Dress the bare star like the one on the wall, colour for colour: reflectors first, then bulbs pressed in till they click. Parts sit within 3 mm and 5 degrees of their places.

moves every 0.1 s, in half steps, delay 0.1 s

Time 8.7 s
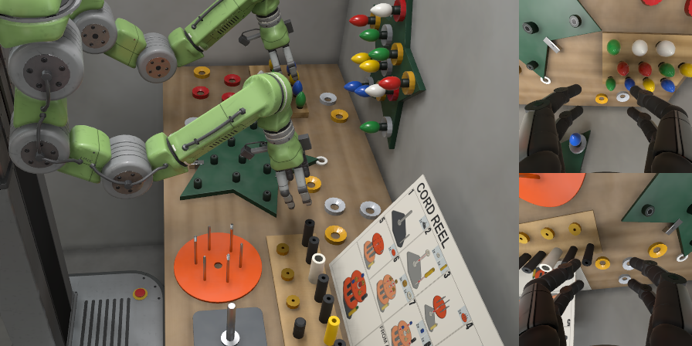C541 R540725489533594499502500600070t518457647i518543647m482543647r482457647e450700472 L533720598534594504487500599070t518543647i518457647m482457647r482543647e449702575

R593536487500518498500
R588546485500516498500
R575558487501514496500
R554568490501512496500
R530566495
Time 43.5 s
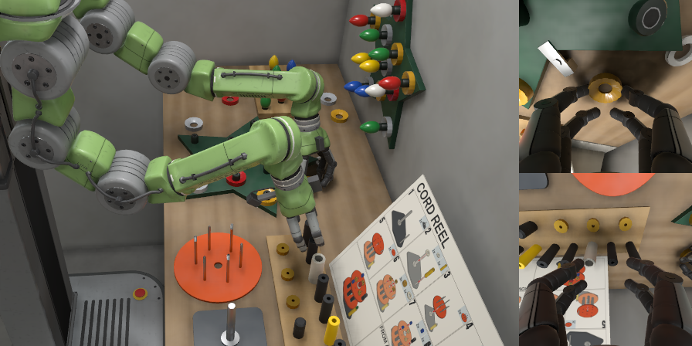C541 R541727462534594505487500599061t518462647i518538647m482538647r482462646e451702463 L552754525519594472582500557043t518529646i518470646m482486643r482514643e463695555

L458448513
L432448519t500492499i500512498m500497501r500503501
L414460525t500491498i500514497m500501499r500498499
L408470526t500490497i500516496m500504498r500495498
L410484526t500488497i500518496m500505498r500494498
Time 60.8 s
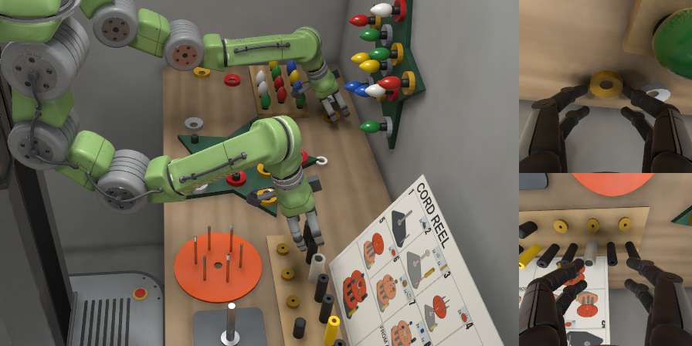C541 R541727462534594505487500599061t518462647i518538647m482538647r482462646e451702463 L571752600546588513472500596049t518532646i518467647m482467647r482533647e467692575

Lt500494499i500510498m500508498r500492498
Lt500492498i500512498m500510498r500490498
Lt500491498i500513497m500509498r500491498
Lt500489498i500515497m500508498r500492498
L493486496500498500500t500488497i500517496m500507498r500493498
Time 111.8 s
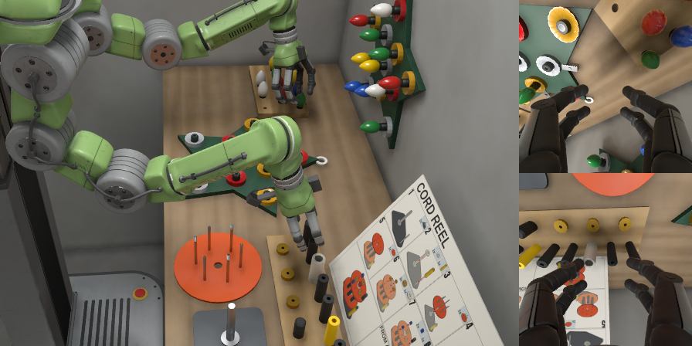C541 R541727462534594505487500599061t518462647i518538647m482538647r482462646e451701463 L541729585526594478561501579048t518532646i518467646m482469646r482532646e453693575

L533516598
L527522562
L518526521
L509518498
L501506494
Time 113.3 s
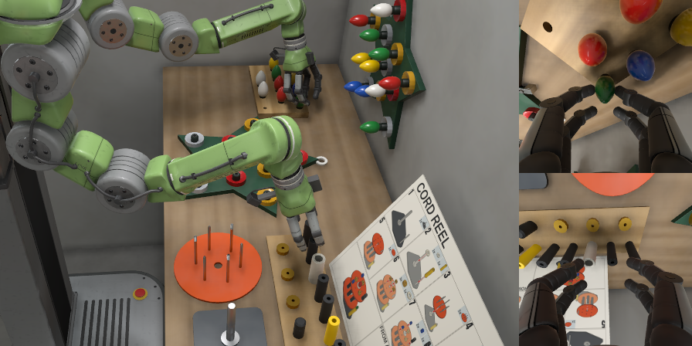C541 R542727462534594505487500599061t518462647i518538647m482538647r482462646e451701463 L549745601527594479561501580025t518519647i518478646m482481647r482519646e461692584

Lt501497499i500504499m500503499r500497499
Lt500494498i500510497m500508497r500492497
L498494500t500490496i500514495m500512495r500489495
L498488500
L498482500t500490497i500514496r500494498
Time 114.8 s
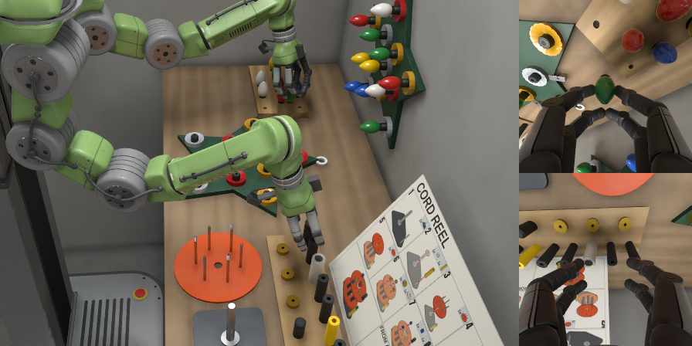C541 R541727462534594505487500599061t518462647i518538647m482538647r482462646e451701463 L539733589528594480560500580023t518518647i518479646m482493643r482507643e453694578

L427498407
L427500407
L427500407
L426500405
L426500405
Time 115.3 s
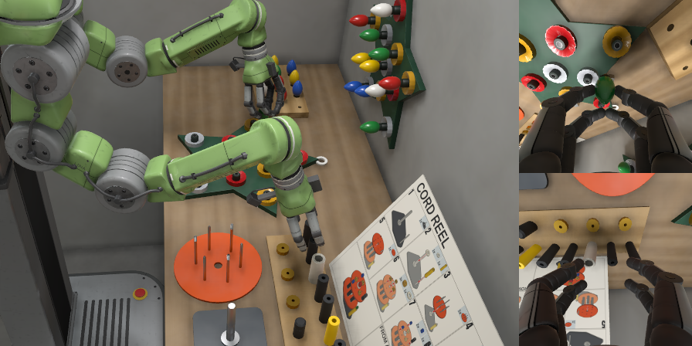C541 R541727462534594505487500599061t518462647i518538647m482538647r482462646e451701463 L521732565528594480560499580023t518518647i518479646m482493643r482507643e434701567

L426498405
L428498405
L427500407
L425500407
L425500407
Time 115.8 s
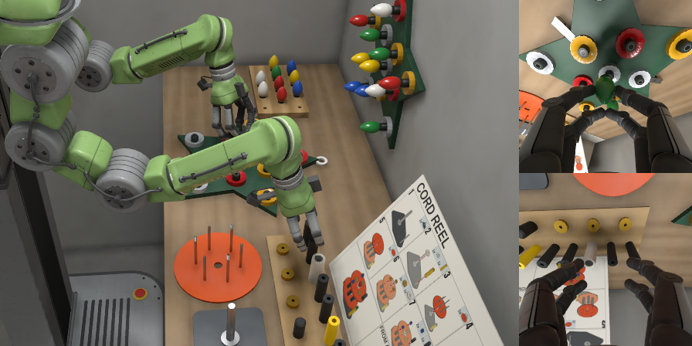C541 R541727462534594505487500599061t518462647i518538647m482538647r482462646e451701463 L504732543528594480560499580023t518518647i518479646m482493643r482507643e416702562

L428500405
L429504408
L433508417
L453518444i501514495
L477526474i501514495
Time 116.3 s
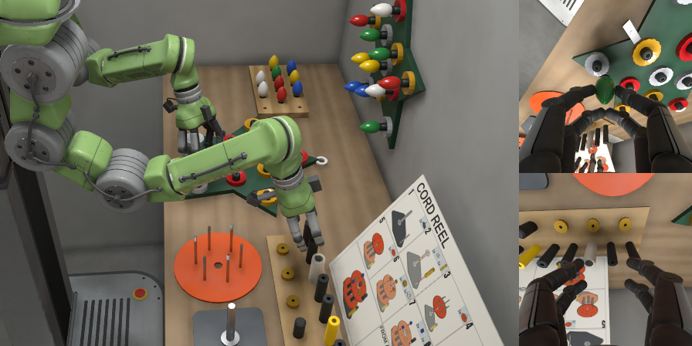C541 R541727462534594505487500599061t518462647i518538647m482538647r482462646e451701463 L486733520528594480560499580023t518518647i518479646m482493643r482507643e406702566

L494520492i501514495
Li501514495
Li501514495
Li501514495
Li502514496
Li502514496
L498500501i502514495
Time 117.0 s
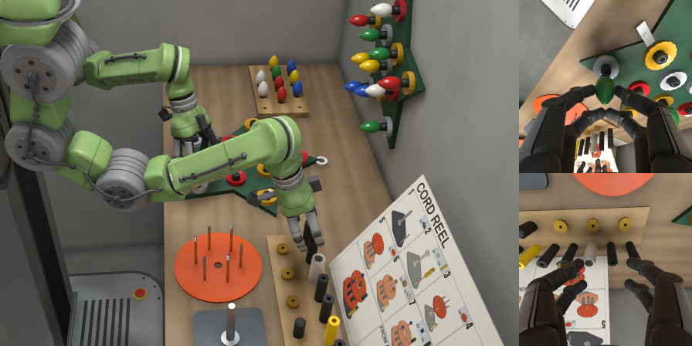C541 R541727462534594505487500599061t518462647i518538647m482538647r482462646e451701463 L484736517527594479560500580023t518518647i518479646m482493643r482507643e404703567

L498506501i502514495
L499512504i502514495
L500518502i502514495
L498520501i502514495
L498514501i502514495
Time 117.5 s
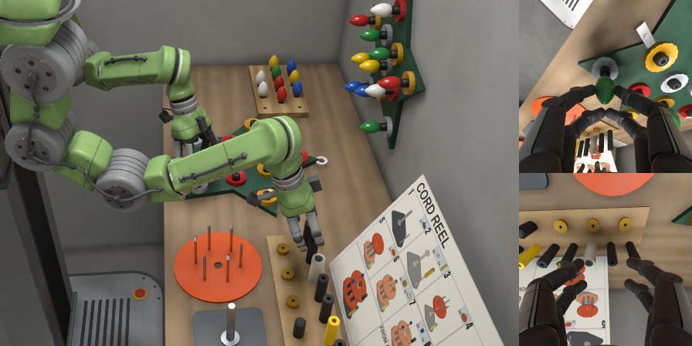C541 R541727462534594505487500599061t518462647i518538647m482538647r482462646e451701463 L484738517527594479561500580023t518518647i518479646m482493643r482507643e404703568

Li502514495
L498500500i502514495
Li502514495
L498502500t500486495i502520493m500507497r500493497
L498510501t500472486i502538479m500525484r500475485
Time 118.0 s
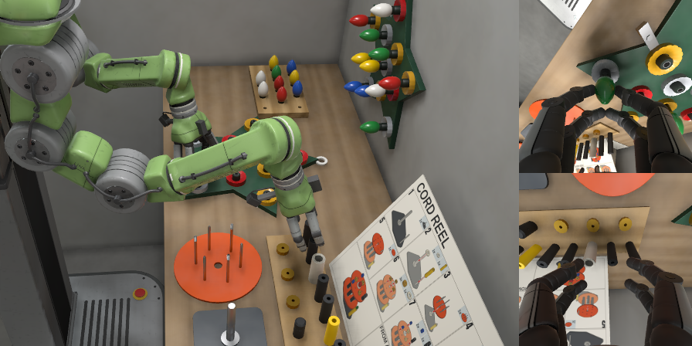C541 R541727462534594505487500599061t518462647i518538647m482538647r482462646e451701463 L484741517527594479561500580023t518518647i518479646m482493643r482507643e403704568

L498518501t500459473i501553459m500540466r500460466
L498522501t500457469i501556453m500541461r500458461
L496528501t500457469i501557452m500542460r500458460
Li501557453m500542461r500458462
Li500556454
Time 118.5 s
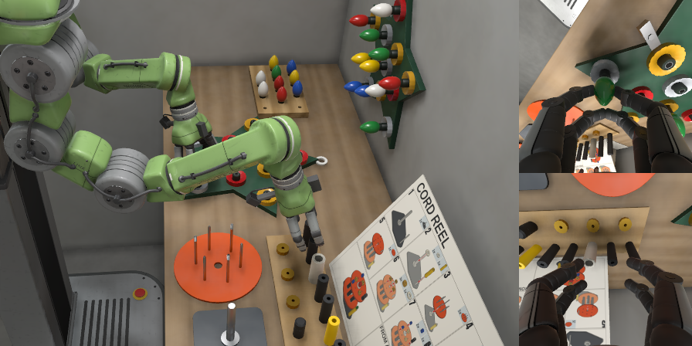C541 R541726462534594505487500599061t518462647i518538647m482538647r482462646e451701463 L484742517528594479560500580020t518516645i518480645m482496641r482505641e403704568

L495516503t501457470
L495508503
L495508503
hold
hold
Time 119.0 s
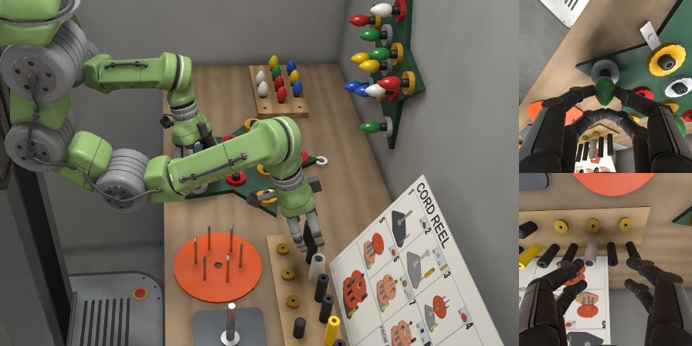C541 R542727462534594505487500599061t518462647i518538647m482538647r482462646e451701463 L484742517527594479560500580020t518516645i518480645m482496641r482505641e404704568

L495500503
L495492503
L495492503
hold
hold
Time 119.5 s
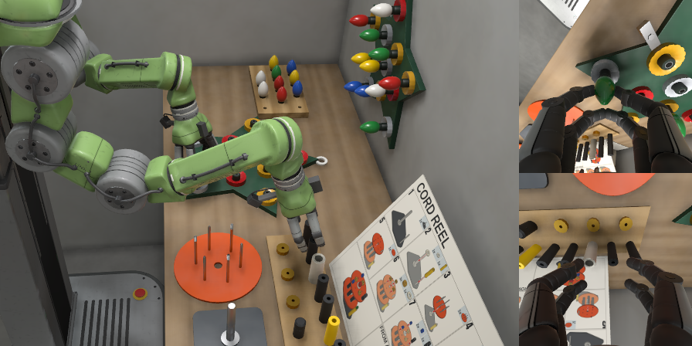C541 R542727462534594505487500599061t518462647i518538647m482538647r482462646e451701463 L484742517527594479560500580020t518516645i518480645m482496641r482505641e403704568

L495496503t500466480i500547469m500534473r500466473
L495498503t500487495i500519493m500514493r500486493
Lt500501500i500500501m500500501r500500501
Lt500501500i500499500m500499500r500501500
Lt500501499i500499499m500499499r500501499
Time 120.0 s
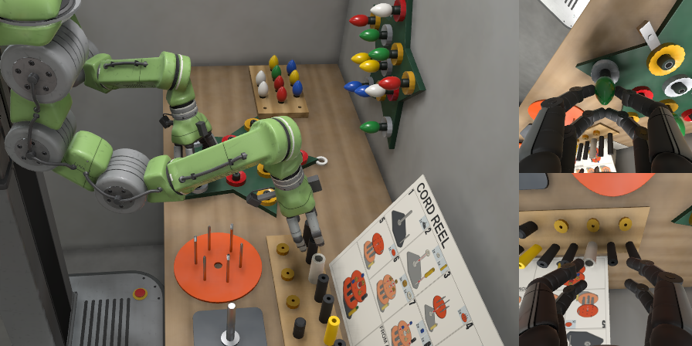C541 R541727462534594505487500599061t518462647i518538647m482538647r482462646e451701463 L484741517527594479560500580024t518519646i518479646m482494643r482506643e403704568

L498494501t500501499i500499499m500499499r500501499
L501470506t500505500i500496500m500493501r500507501
Re500498500 L507444514t501514501i500488500m500480503r500519503e515494489
L522432536t500512502i500488501m500479504r500521504
L540434559t500507501i500493501m500483503r500517503
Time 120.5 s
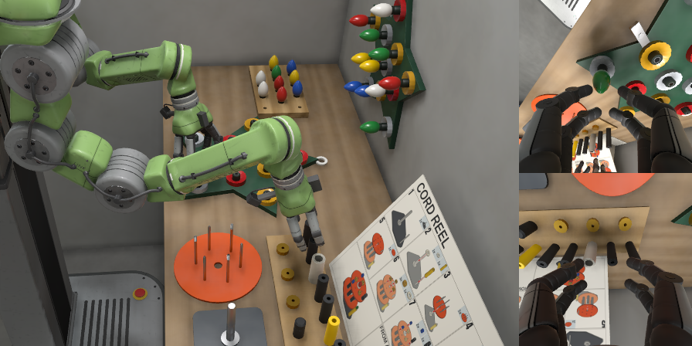C541 R541727462534594505487500599061t518462647i518538647m482538647r482462646e451701463 L485734519527594479561500580041t518528646i518471646m482483644r482518644e404703567

L554454578i500499501m500490502r500510502
L560476588i500502500
L562494595
L560502596
L560506596m500499500r500501500
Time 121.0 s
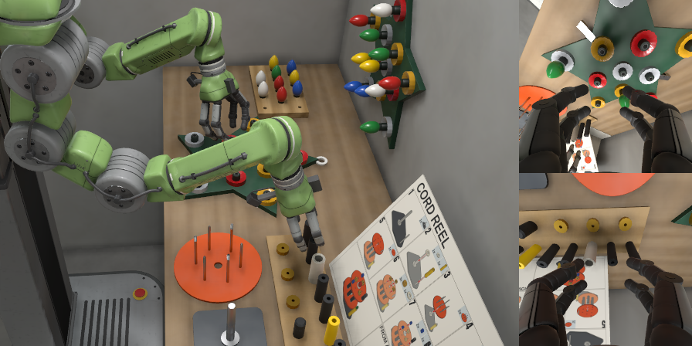C541 R541727462534594505487500599061t518462647i518538647m482538647r482462646e451701463 L498726538527594478561501579048t518532646i518468647m482469647r482531647e413700563

L557506598
L557504598
L555506597
L553506601
L548506602
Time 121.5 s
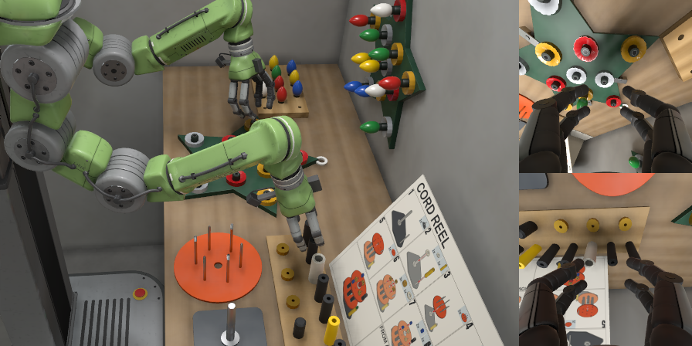C541 R541727462534594505487500599061t518462647i518538647m482538647r482462646e451701463 L515728565526594478561501579048t518532646i518468646m482468647r482532647e427699565

L546506603
L543506605
L542506604
L542508602
L543510598
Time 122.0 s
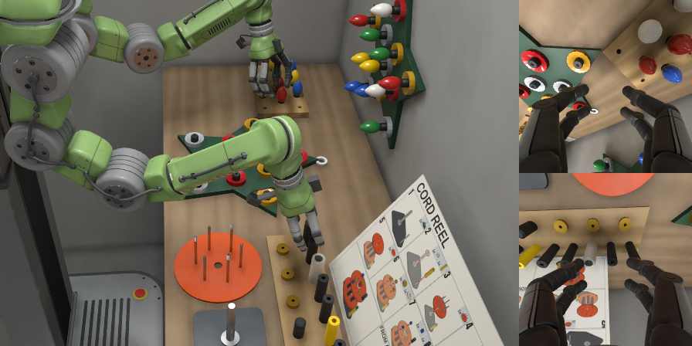C541 R541727462534594505487500599061t518462647i518538647m482538647r482462646e451701463 L527730592526594478561501579048t518532646i518468646m482468647r482532647e442696575

L543514588
L533522553
L521526515
L509520496
hold
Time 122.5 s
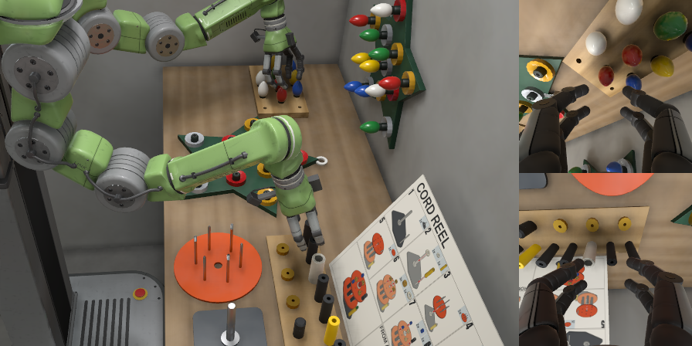C541 R542727462534594505487500599061t518462647i518538647m482538647r482462646e450701463 L535735607526594478561501579048t518532646i518468646m482468647r482532647e452693585

hold
hold
hold
hold
hold
hold
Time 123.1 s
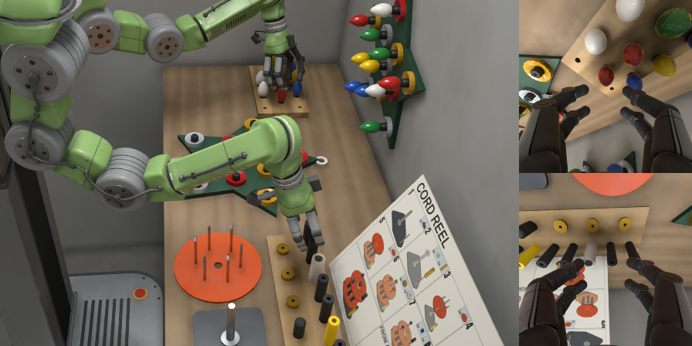C541 R541727462534594505487500599061t518462647i518538647m482538647r482462646e451701463 L535735607527594479561500580048t518532646i518468646m482468647r482532647e452694584

L497498497
hold
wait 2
L500526498t500495500i500505500m500506500r500494500
L500548498t500489500i500511500m500511500r500489500
L499550498t500488500i500512500m500512500r500488500
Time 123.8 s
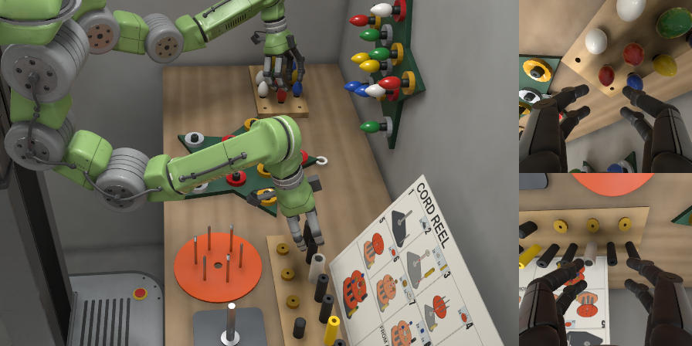C541 R541727462534594505487500599061t518462647i518538647m482538647r482462646e451701463 L536737607527594479561500580046t518531647i518469646m482469647r482531647e452694584

L498532500t500490500i500511500m500507500r500490500
L498516500t500497499i500505499m500506498r500494498
Lt500494498i500510497m500511497r500490497
Lt500491496i500513495m500514495r500488495
Lr500490497
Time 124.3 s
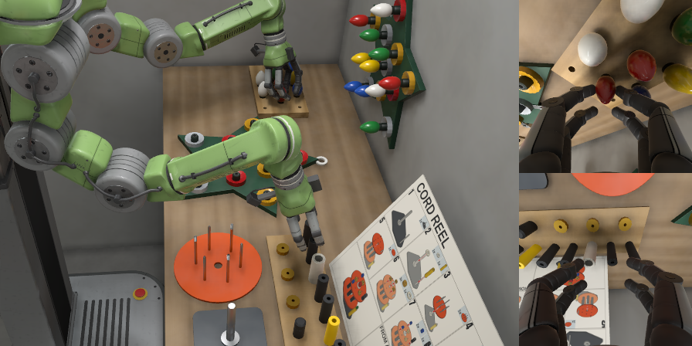C541 R541727462534594505487500599061t518462647i518538647m482538647r482463646e451701463 L536745606527594479561500580025t518520646i518479647m482481646r482518646e451697584

L498496500t500490497i500513496r500493498
L498490500
L498482500m500501500r500499500
L498478500
L498474500
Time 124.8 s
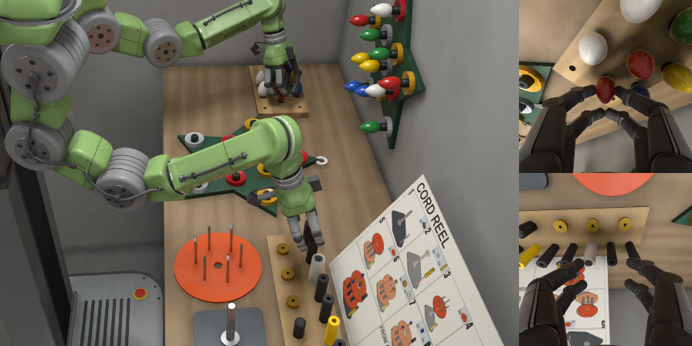C541 R541727462534594505487500599061t518462647i518538647m482538647r482462646e451701463 L536744606527594479560500580023t518519646i518480646m482493642r482507642e451697584

L499470498
L498464500
L497462493
L495462460
L489468422
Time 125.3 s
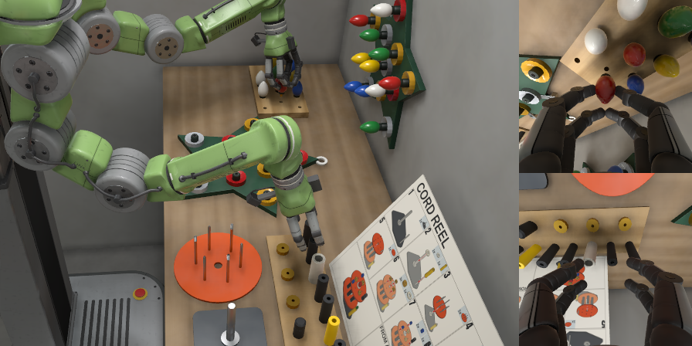C541 R541727462534594505487500599061t518462647i518538647m482538647r482462646e451701463 L536736606527594479560500580023t518519646i518480646m482493642r482507643e452694584

L487472396
L485476386
L486478384
L486480384
L488480384
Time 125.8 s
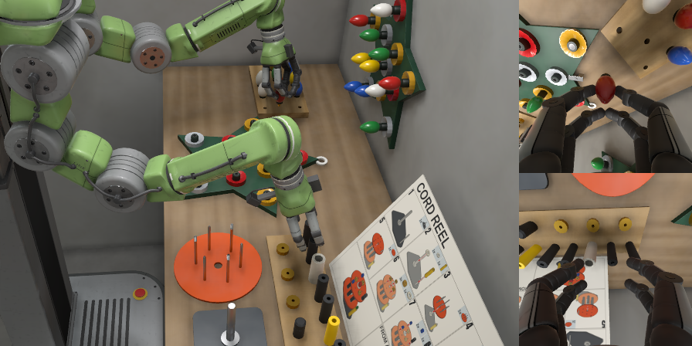C541 R541727462534594505487500599061t518462647i518538647m482538647r482462646e451701463 L533729582527594480560500580023t518519646i518480646m482493642r482507643e446695573

L488482384
L488482384
L486480384
L485478386
L485480386
